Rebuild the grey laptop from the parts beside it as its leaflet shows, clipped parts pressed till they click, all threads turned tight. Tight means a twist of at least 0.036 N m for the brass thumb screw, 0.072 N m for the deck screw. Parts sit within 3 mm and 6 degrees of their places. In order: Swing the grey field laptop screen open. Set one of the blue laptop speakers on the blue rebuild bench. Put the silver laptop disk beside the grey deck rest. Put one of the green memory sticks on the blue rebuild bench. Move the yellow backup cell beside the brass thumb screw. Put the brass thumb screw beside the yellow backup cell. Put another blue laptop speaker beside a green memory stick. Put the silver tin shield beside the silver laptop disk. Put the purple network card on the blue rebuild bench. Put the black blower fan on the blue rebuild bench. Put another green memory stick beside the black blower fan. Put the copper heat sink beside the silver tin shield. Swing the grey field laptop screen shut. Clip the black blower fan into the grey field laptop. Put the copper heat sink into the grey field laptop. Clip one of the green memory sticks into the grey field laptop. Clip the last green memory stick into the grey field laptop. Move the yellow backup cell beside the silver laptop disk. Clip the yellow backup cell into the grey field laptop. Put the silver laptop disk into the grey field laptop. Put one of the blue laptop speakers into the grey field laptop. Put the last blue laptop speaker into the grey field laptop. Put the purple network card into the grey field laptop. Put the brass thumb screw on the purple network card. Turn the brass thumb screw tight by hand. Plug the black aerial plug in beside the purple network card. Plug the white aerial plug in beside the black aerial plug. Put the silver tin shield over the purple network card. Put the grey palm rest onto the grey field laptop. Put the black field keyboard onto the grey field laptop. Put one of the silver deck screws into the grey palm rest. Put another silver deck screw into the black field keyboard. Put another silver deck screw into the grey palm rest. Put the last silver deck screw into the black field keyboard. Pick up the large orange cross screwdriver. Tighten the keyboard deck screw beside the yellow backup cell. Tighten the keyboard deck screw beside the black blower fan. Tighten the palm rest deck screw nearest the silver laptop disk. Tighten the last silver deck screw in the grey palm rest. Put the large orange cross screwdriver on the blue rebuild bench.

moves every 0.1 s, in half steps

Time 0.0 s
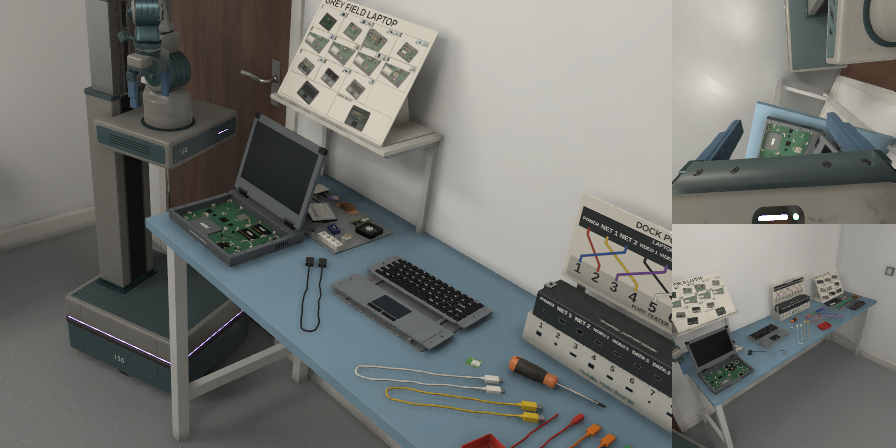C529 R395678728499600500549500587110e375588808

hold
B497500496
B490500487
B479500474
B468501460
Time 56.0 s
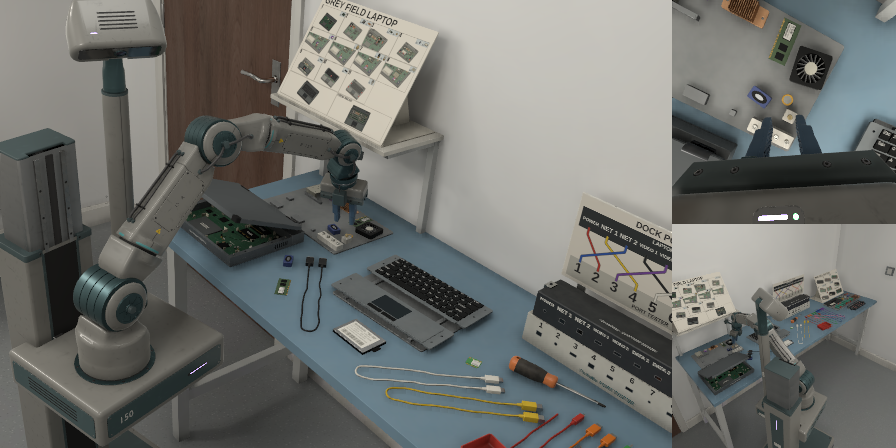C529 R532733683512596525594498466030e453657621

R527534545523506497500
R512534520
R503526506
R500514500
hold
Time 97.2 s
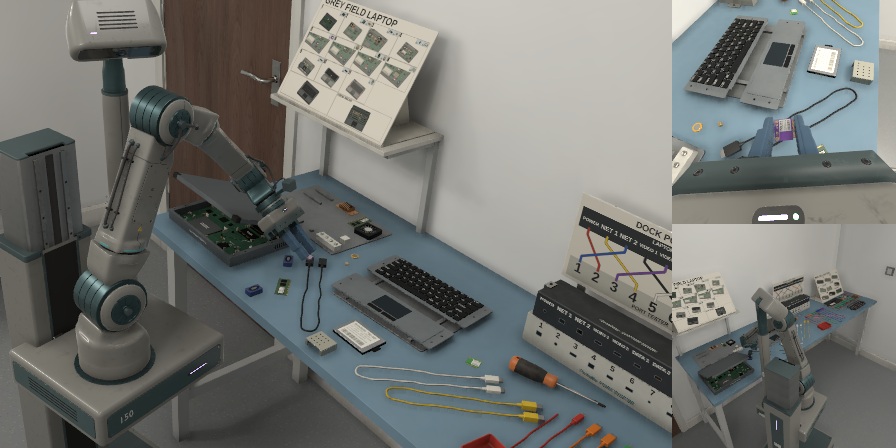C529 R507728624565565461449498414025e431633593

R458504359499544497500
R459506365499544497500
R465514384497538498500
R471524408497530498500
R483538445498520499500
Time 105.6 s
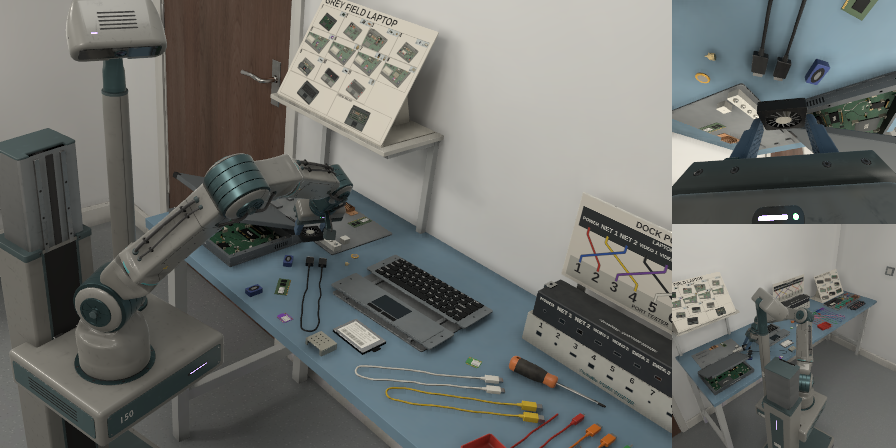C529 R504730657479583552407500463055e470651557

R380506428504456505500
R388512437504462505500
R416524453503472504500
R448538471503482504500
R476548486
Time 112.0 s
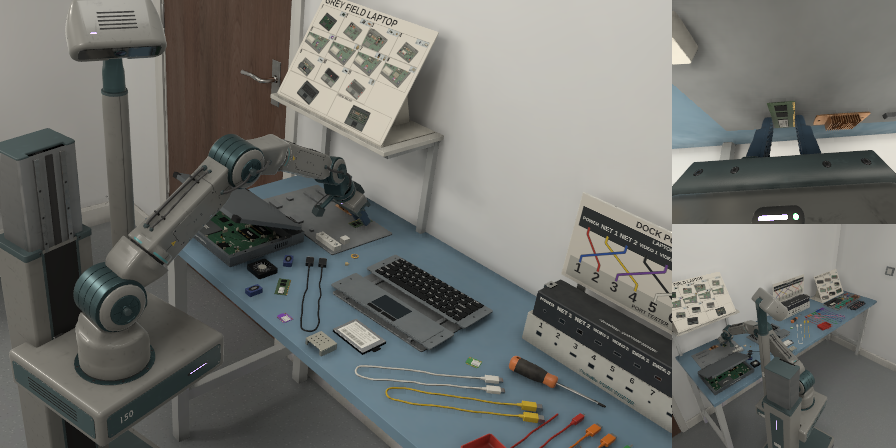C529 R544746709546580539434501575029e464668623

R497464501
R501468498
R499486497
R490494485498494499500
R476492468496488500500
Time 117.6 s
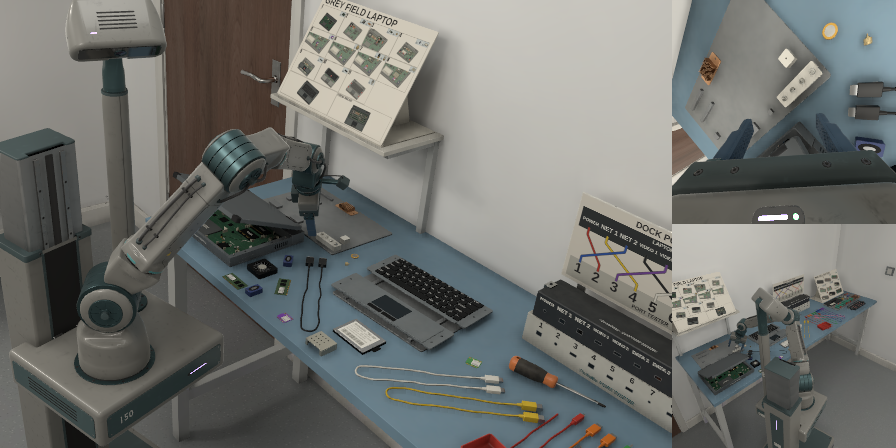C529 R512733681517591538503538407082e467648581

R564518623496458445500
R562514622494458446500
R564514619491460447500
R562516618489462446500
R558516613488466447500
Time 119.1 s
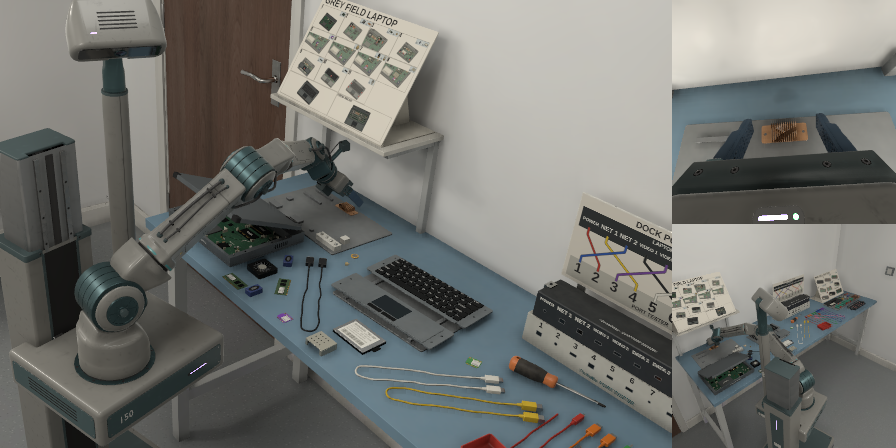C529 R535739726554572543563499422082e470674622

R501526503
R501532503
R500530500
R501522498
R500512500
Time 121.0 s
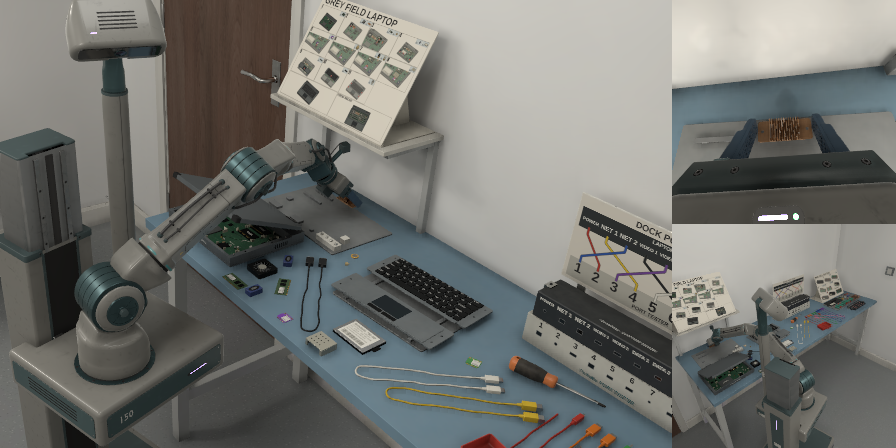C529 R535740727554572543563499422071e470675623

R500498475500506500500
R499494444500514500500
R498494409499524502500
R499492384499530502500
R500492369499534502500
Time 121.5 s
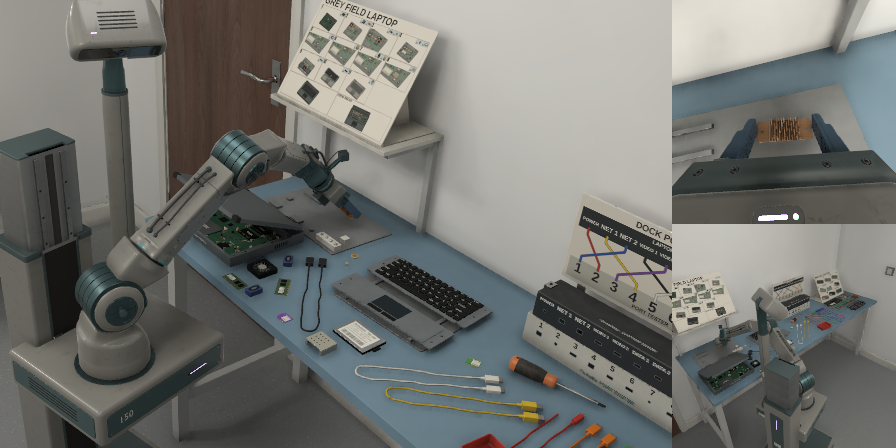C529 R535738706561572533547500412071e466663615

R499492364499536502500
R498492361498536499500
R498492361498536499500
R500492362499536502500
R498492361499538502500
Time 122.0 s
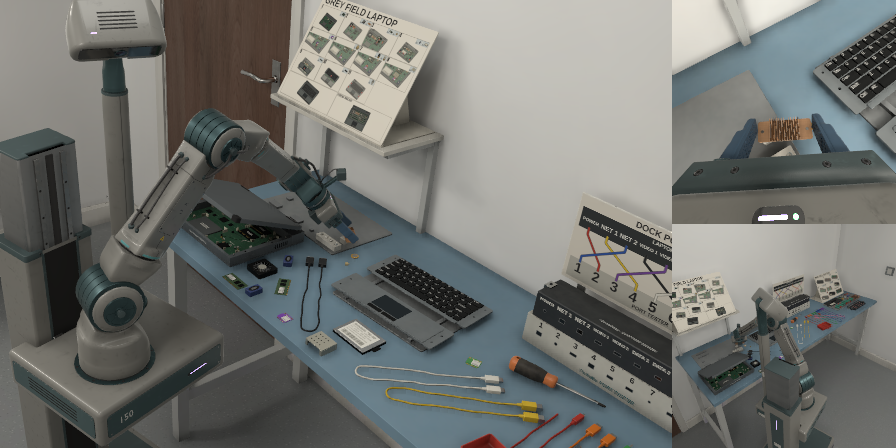C529 R535736669568572511516500401071e455646602

R499492359497538501500
R497492363498536499500
R498494361500536500500
R496492360499536502500
R495492362499538502500
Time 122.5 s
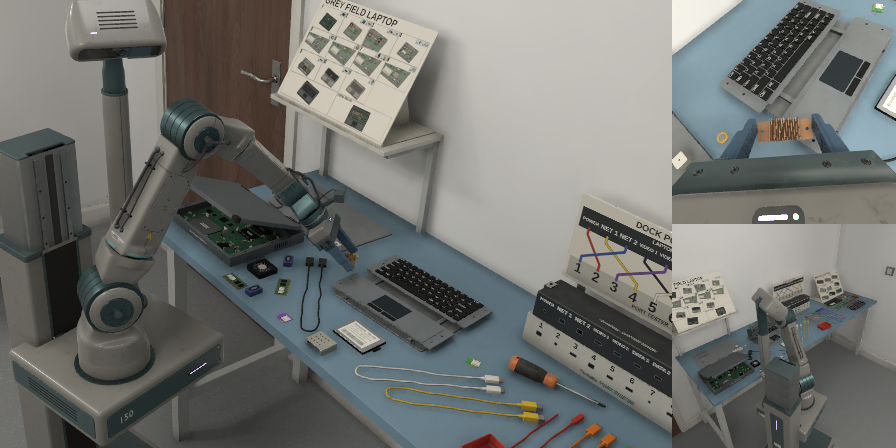C529 R534734632568573489484500401071e446637590

R495492362498538499500
R495492362498536499500
R495492362499536502500
R495492362499536502500
R494492364500536500500
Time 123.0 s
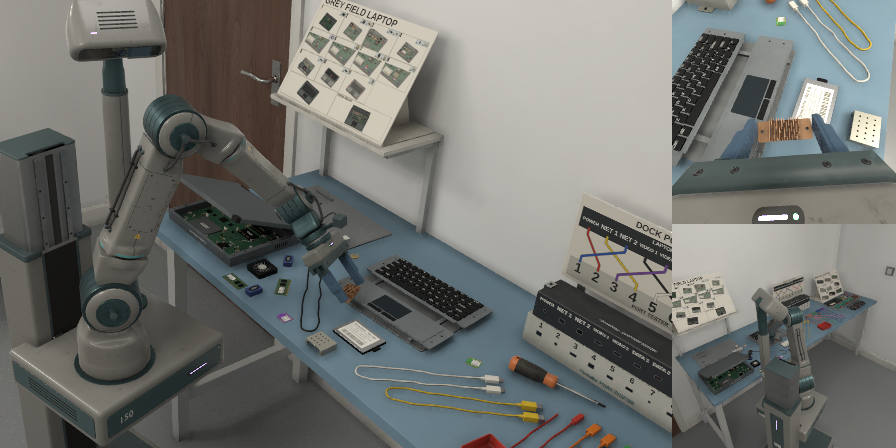C529 R533732595560572467452500412071e440633581

R494492364498536499500
R494492364498536499500
R493492365500536500500
R494498377500532500500
R494508400498526499500
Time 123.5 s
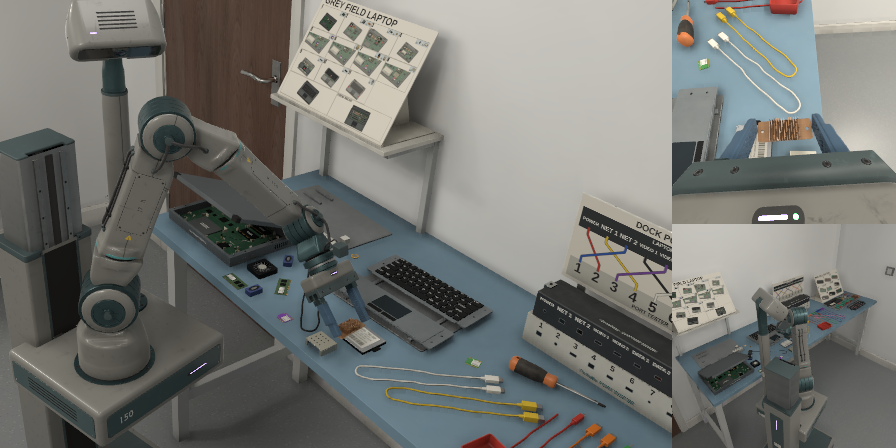C529 R531731561548572450427500431071e437631574

R497524432498518499500
R497540464498510499500
R500550488
R499550497
R500544500500500500500
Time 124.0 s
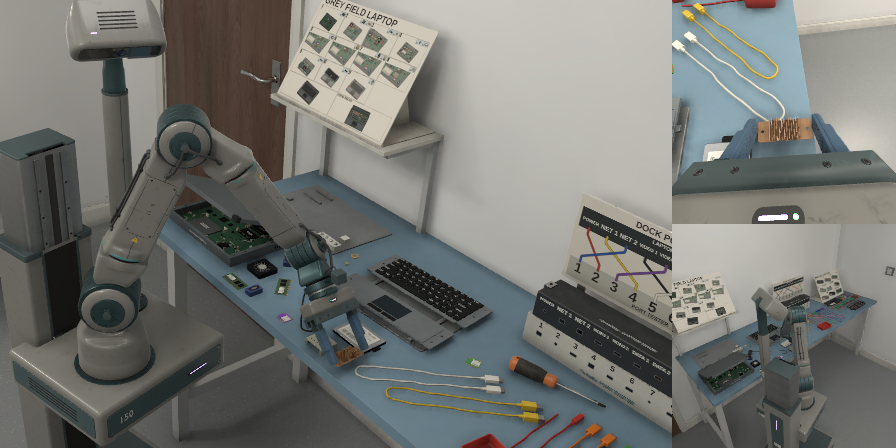C529 R530742554544572446423500436071e445634574

R499534502
R499524502
R500512500
R500506500
hold
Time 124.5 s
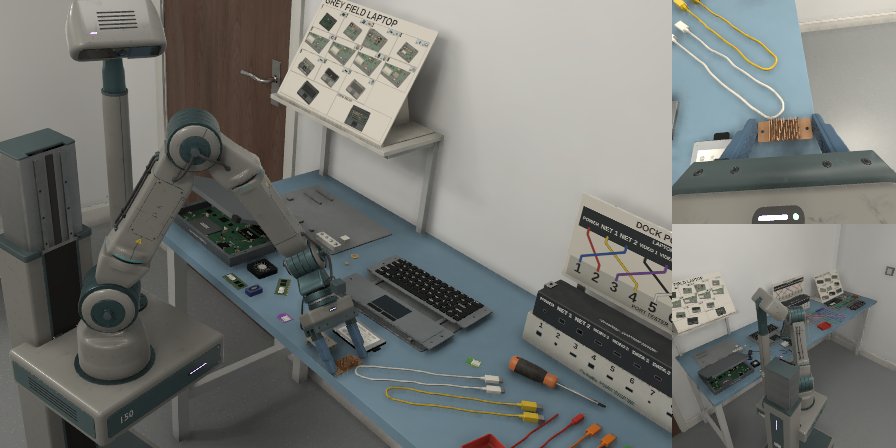C529 R530747554545572446423500436071e449636575

hold
R498500499500500500508
hold
R501500498500500500510
R503500499500500500508
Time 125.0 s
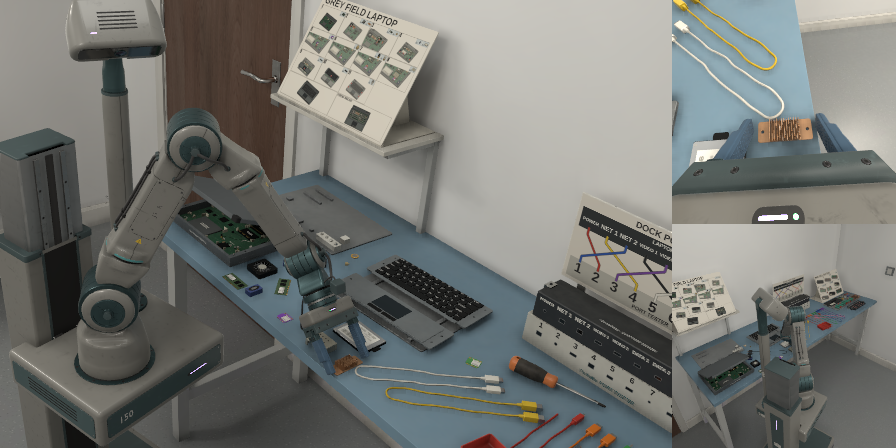C529 R530747554545572446423500436080e450636575

hold
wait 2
R498492499
R498482499
R499460502
R498438503502502501500
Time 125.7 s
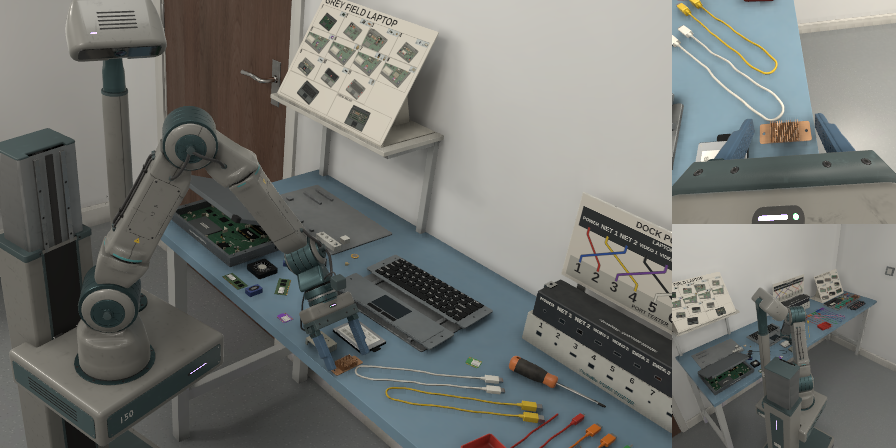C529 R530743554544572446423500436079e447635574

R489432515513508505500
R479440534527516509465
R464462560544530516500
R449486582557544525500
R442498596564552534500
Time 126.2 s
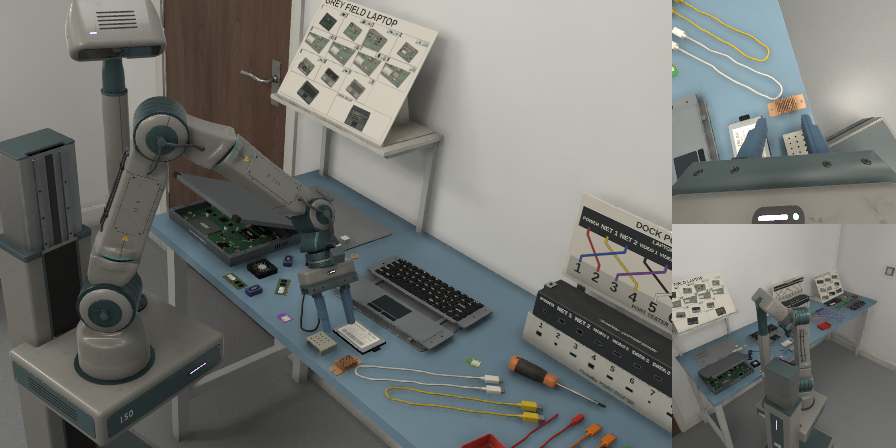C529 R523730565526589462411507455044e435631571

R439500604563556540500
R437498604557560546500
R437496604551562552500
R436492602546560558500
R436490602541558562500
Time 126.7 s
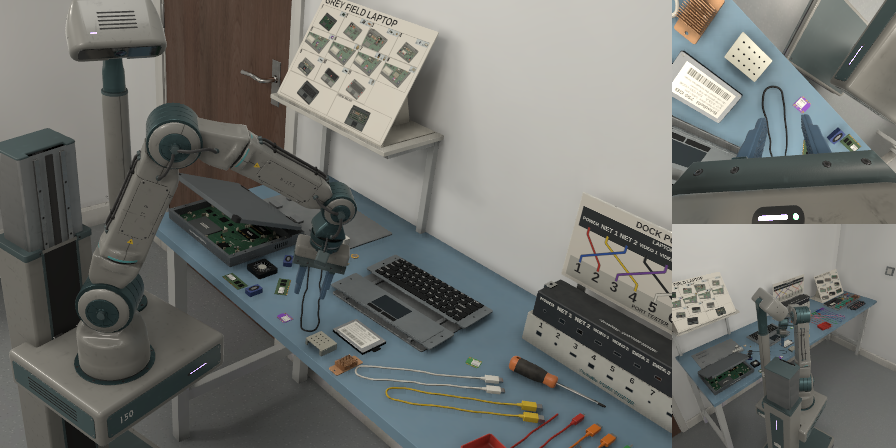C529 R506729592477597509403477506044e443633569

R439488601534556570500
R440486599528554576500e563530485
R441484597522548579500e565534486
R440482595519542584500
R440480595514536588500
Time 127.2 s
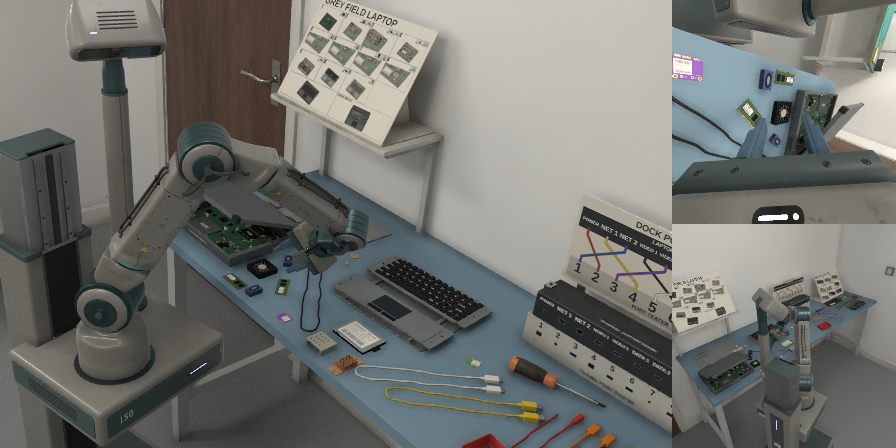C529 R490725619437560550449420531044e458641567

R444478592511530591500
R448478588509520590500
R452480581509514586500
R463486562506508567500
R476490539503502548500
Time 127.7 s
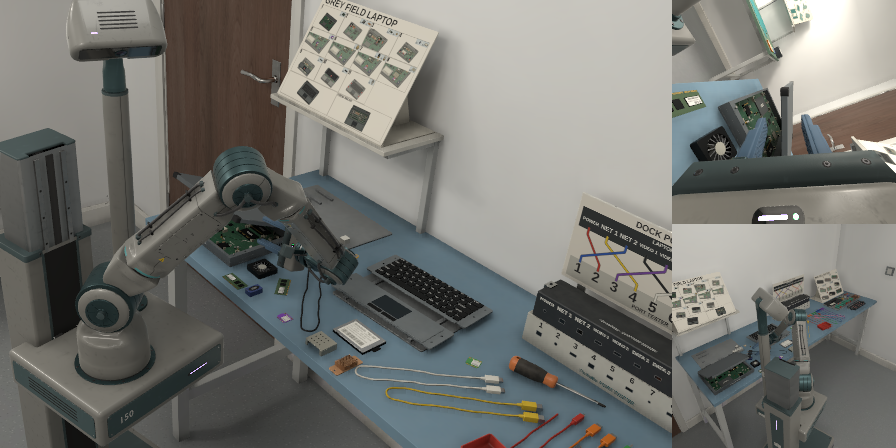C529 R478719641425502566522406527044e473653569

R487496518501500526500
R496500507
hold
hold
R489502508500500500482
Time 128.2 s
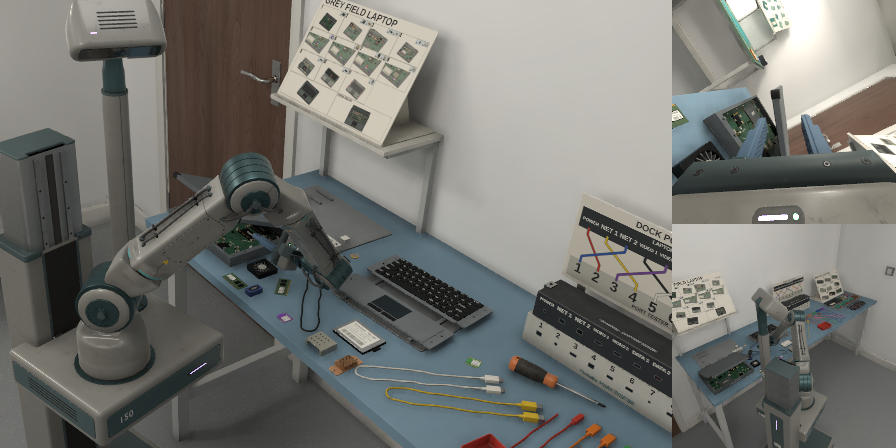C529 R476719644425493566532409527044e476655570

R478502515
R465504526501498498500
R457504531502498497500e490492522
R461504529e490492522
R472502521501500498474
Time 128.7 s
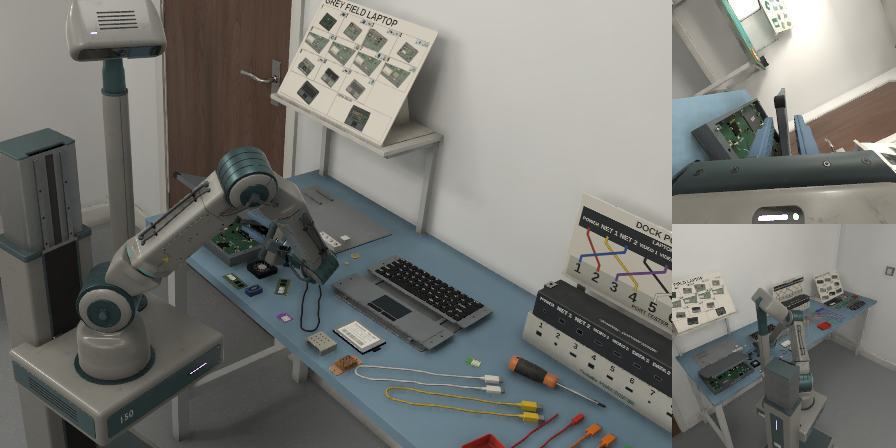C529 R468720650424493565531409526026e474654574

R485500510
hold
hold
hold
hold
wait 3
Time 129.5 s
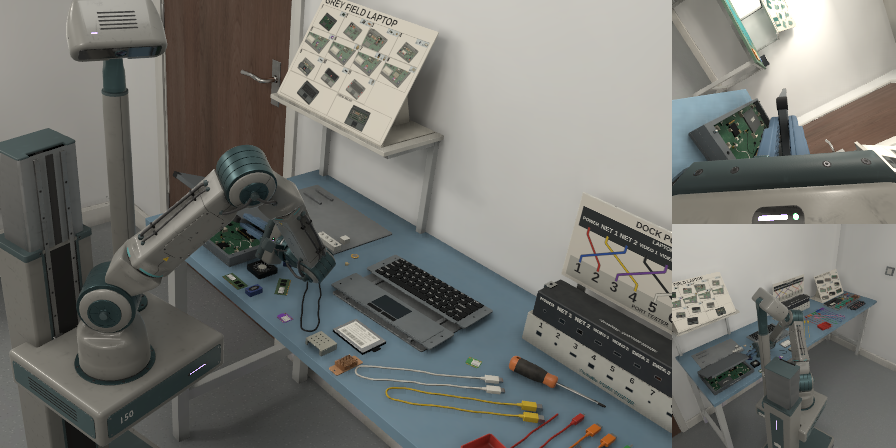C529 R467720651424494565530408526011e474653575

R497490510497500505500
R502480513491500511500
R512462520483500522500
R519450527479500529500
R525444533474500534500
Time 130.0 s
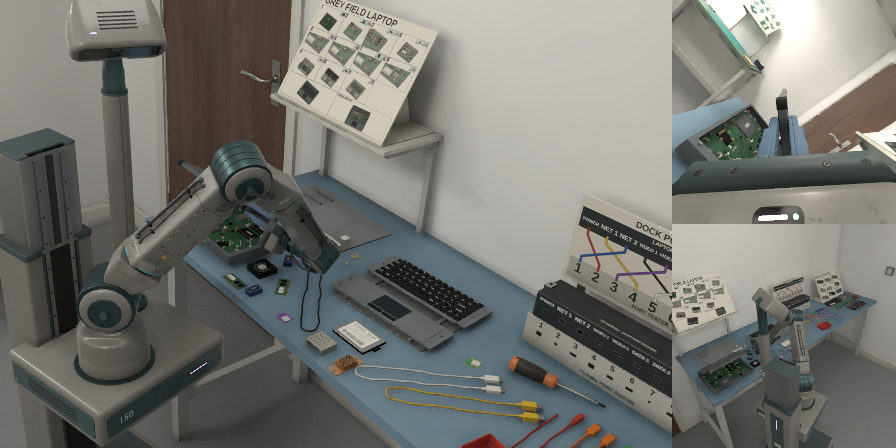C529 R470712653426491566543418537012e472651575

R530444536473500535500
R533448539472500537500
R535452540470500536500
R537456544471500534500
R539462545471500534500
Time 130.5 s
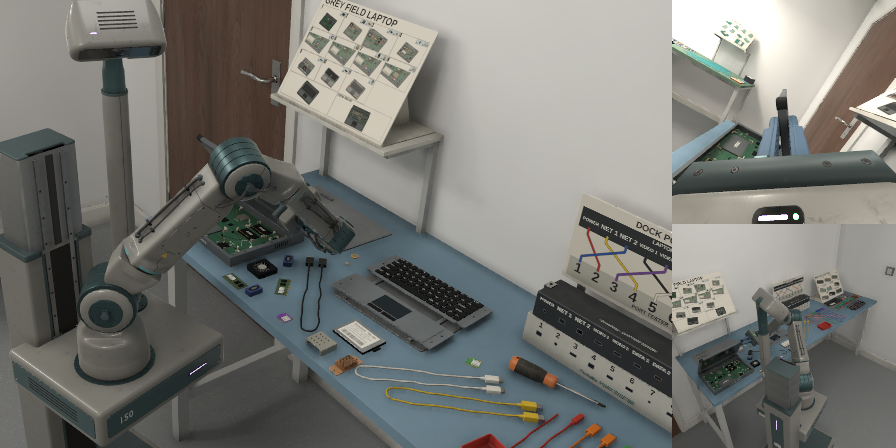C529 R480700662429486569564446555011e471651578

R540468548471500534500
R540472548471502534500
R541476549471502534500
R541482549471500534500e510516526
R543486550471500534500
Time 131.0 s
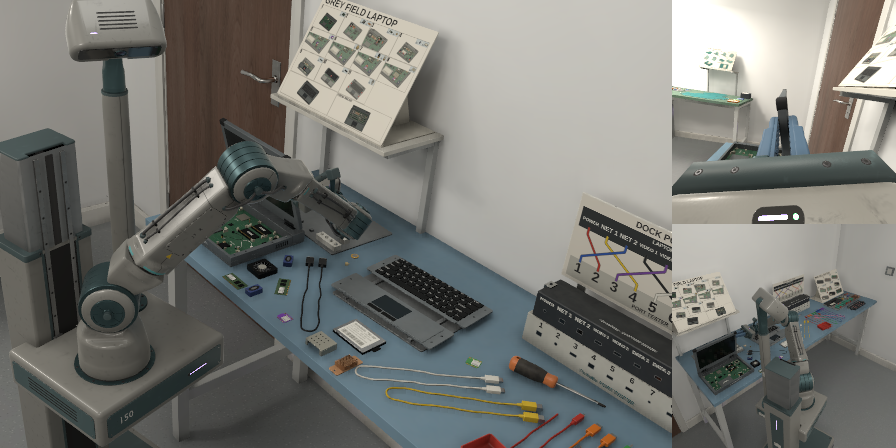C529 R493693672434483573575481564012e474654582

R543492550471500534500
R541498549472500533500
R538502547473500531500
R534506542477500528500
R530508537479500525500
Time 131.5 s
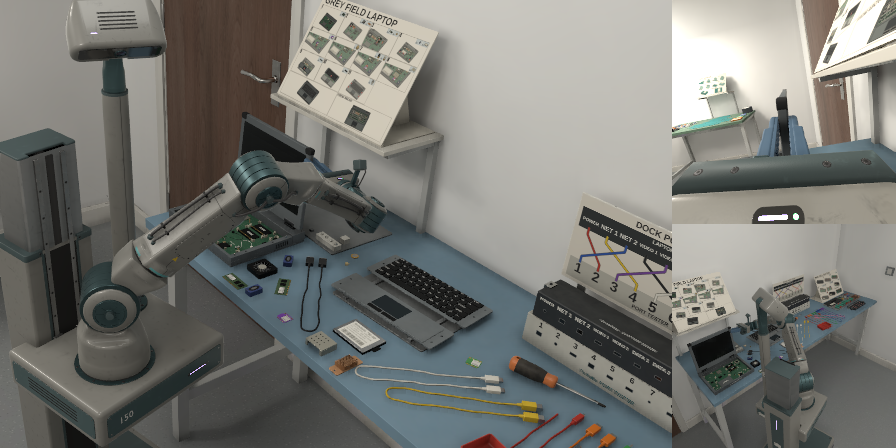C529 R504693682438483577576514564012e479661588

R524510534480500523500
R521512532481500521500
R513510526486500517500
R507508520491500511500
R499504513493500508500
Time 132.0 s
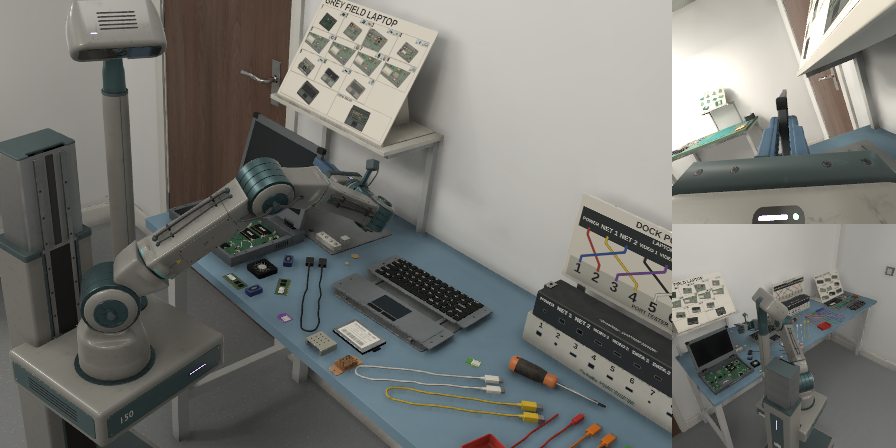C529 R510694687441483579573530561011e482666591

hold
R493502508
hold
R499500502500500500500
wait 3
R500500500
hold
hold
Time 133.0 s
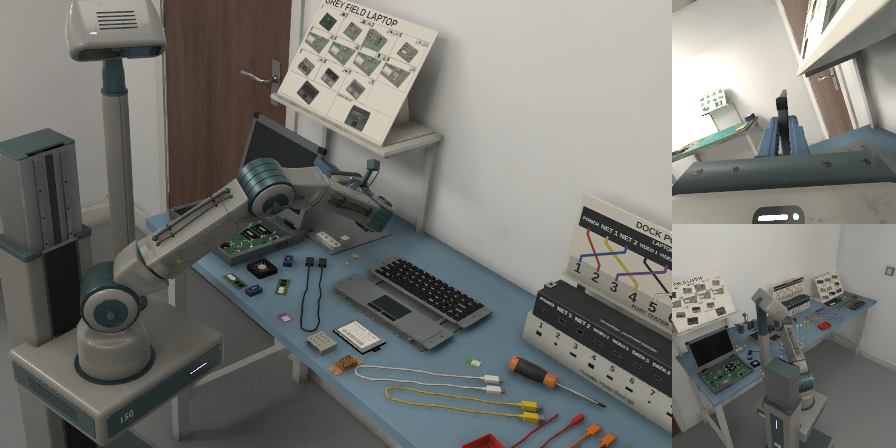C529 R510694687441483579573530561012e482667591

hold
R499500502500500500516
hold
hold
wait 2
R500502496
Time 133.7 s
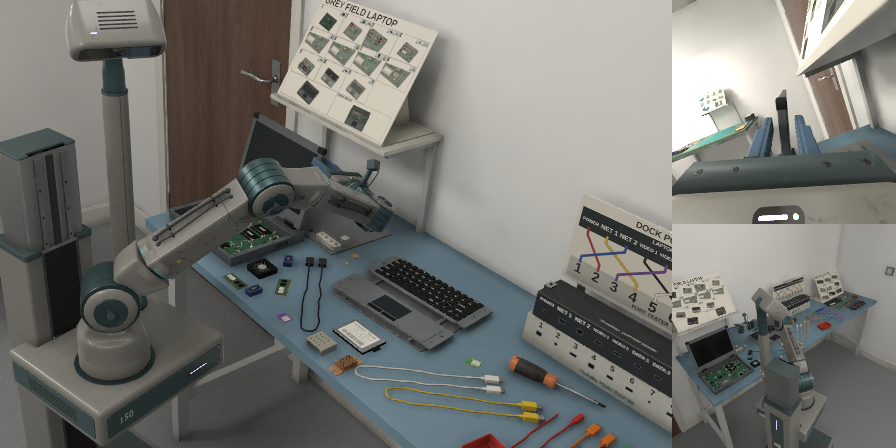C529 R510695687441483579573530561028e482667591

R503504490499500502500
R509508475496500500500
R516512459494500494538
R506524448486500480500
R481540448471498465500
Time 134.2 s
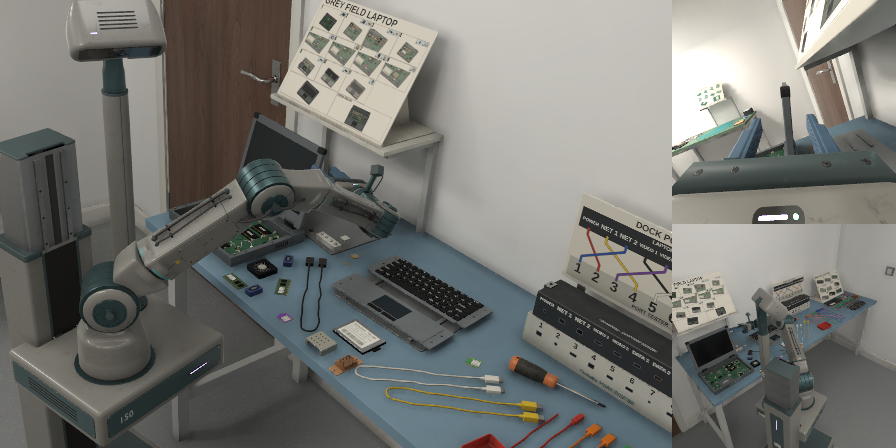C529 R512698679441491580575530559066e482665587

R453552448457498450500
R435564448445496439500
R429570442439494433500
R430570437435490431500
R433568432434488433500
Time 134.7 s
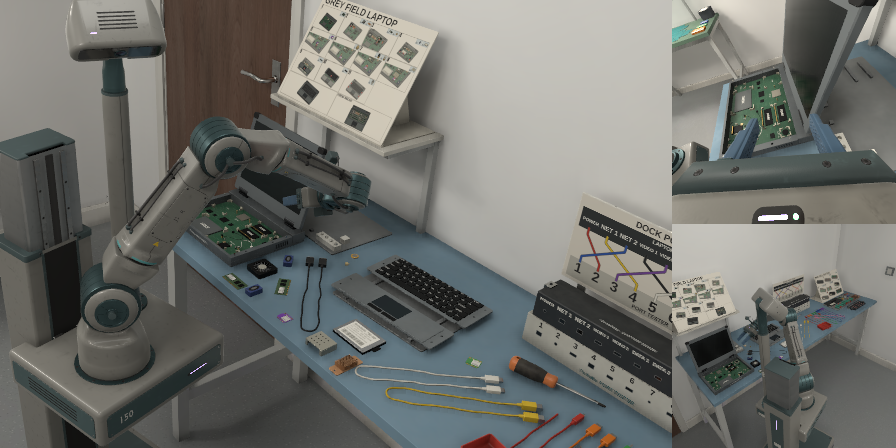C529 R497715663451558565584513552066e457642586

R435564431433486435500
R438562431432484437500
R441558430432482441500
R451556440441484451500
R465554457454488463500
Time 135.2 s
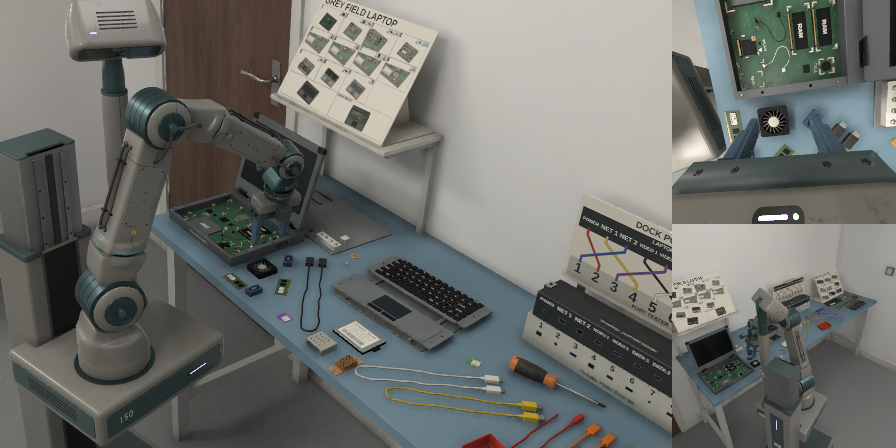C529 R481730645490599512579500561066e430631585

R478548474473494478500
R491536488487498490500
R497520496
hold
hold
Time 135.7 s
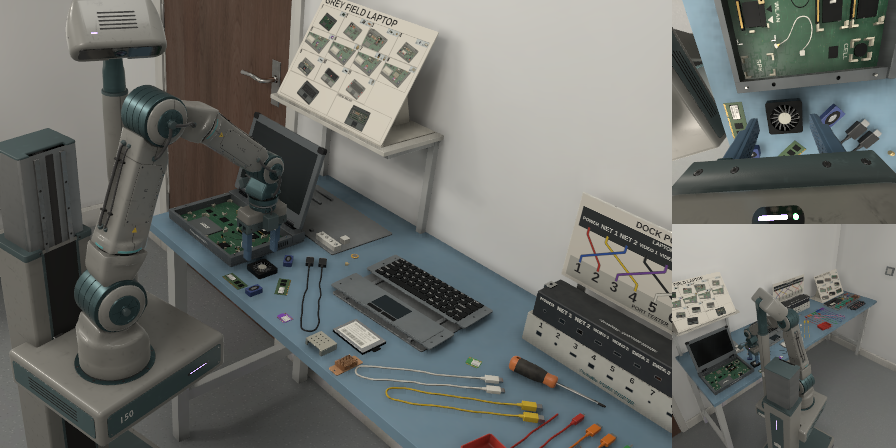C529 R479738642500600500577500564066e429631587

hold
R499502502
R500512500
R500524500
R501534498
R500536500
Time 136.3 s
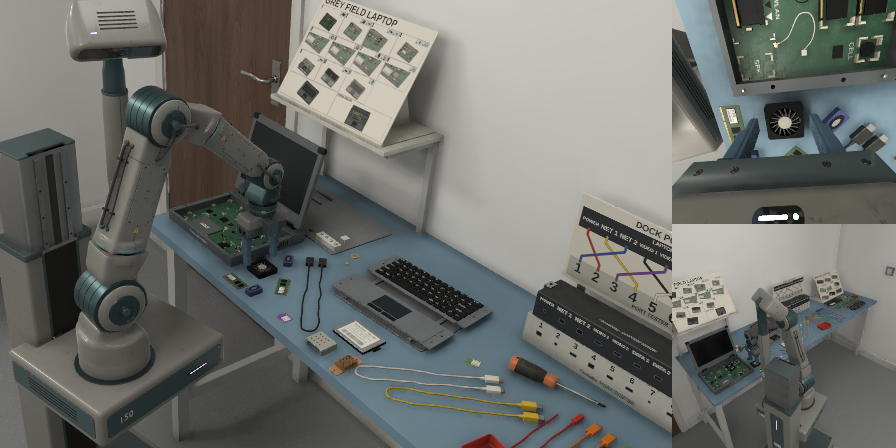C529 R479743642500600500577500564066e431632589

R500528500
R500516500
hold
R500502500500500500484
hold
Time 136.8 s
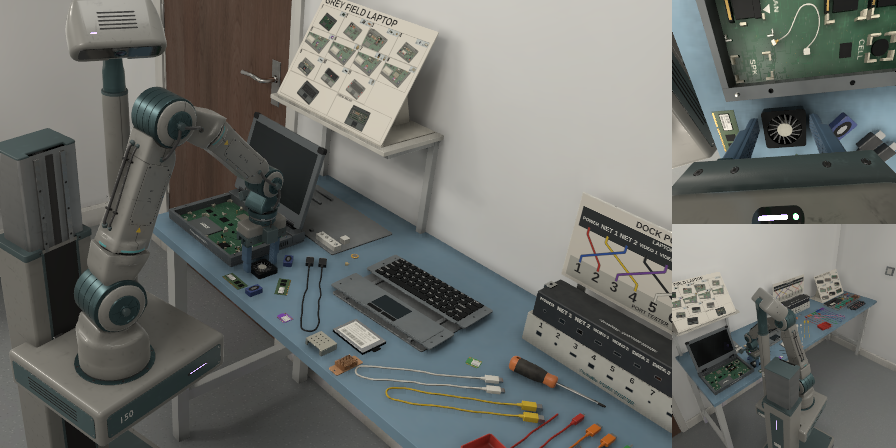C529 R479747642500600500577501564055e433633591

hold
hold
R500500500500500500494
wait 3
R500498500
R500488500
R500476500
R498452503500498500500
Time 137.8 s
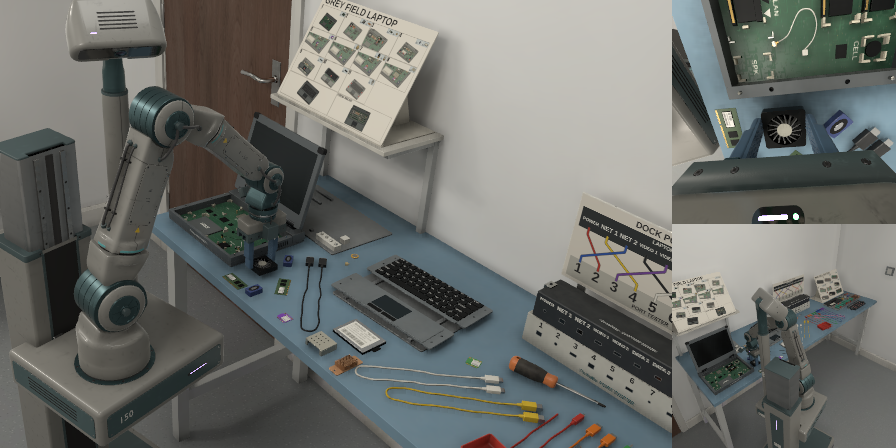C529 R479743642500600499577501564055e432632590

R495434513500490500500
R482438540501472498500
R468456574505454496500
R455478603507434495500
R446492621509420496500
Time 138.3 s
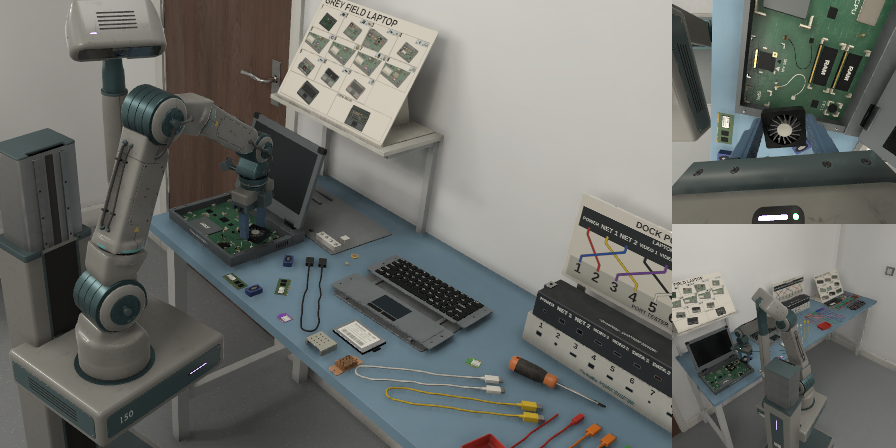C529 R471731660502600503546496589055e429632590

R443498629510416499500e519520556
R440498631510416499500e523526561
R440498631512416500500e529532562
R442498628512416502500
R444498624512418502500
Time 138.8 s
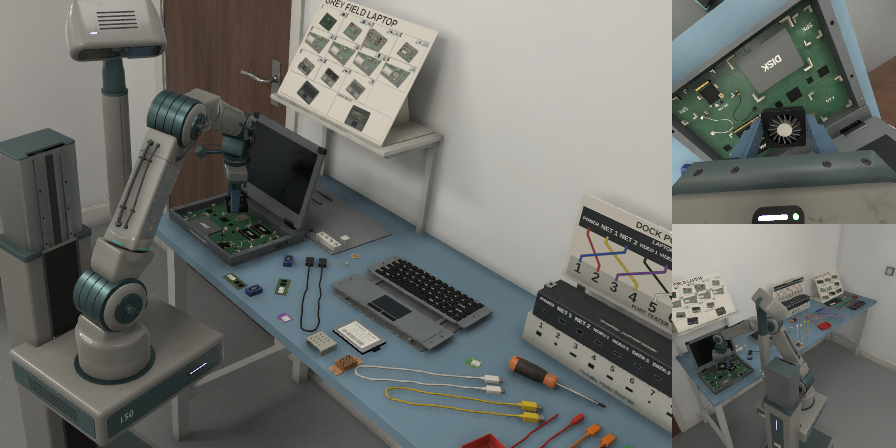C529 R456731695495599511470488595055e436639607

R447498615510424503500
R458498587508442502500
R473498556505462503500
R488498525503482502500
R497500510
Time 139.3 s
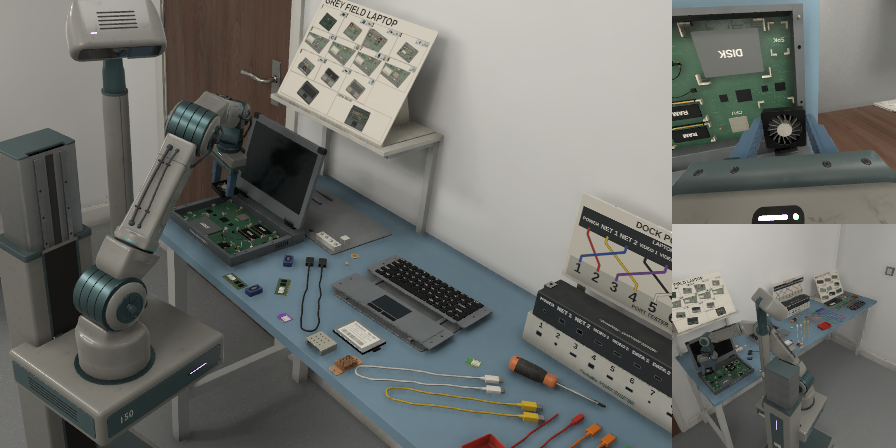C529 R448731712489599513437483575055e441650620

hold
hold
R503510499
R504522500500498500500
R507534499
R509540500
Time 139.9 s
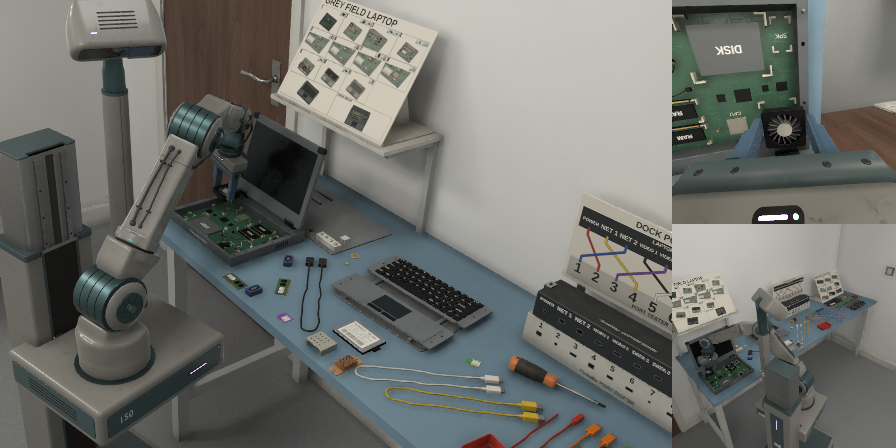C529 R449735712488598513436483575055e442651621

R506536501
R503528502
R500518500
R498512499
R498508499
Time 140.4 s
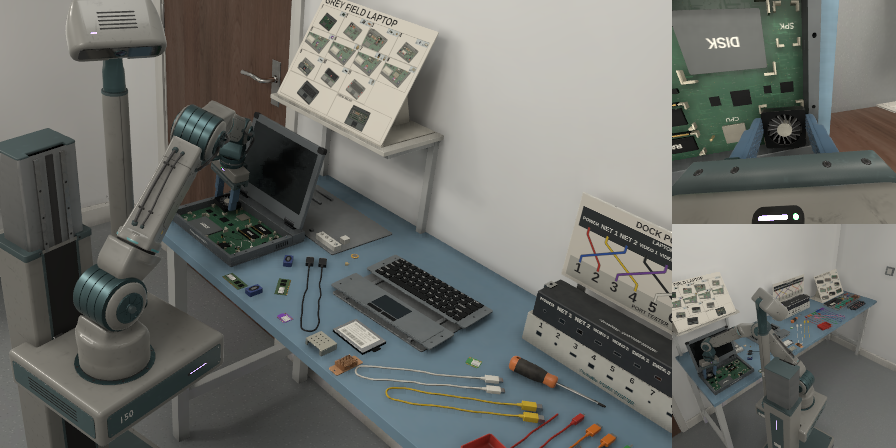C529 R449742712488598513436483575055e444653623

R500506500
hold
R500500500500500500510
R500498500500500500505
hold
